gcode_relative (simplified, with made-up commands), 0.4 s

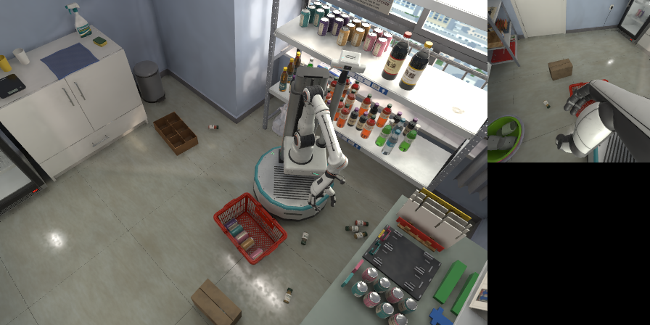R 543 102 755, 33 39 -86, 20 -92 -34, 60, tips 21 26 176, 34 107 178, 9 107 177, -14 57 94, -30 56 85. Base. Camera 1425 -302 2333, -59 -4 -81, -8 100 1

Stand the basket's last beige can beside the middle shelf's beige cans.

G91 G1 X-0.1 Y0.0 Z-41.3
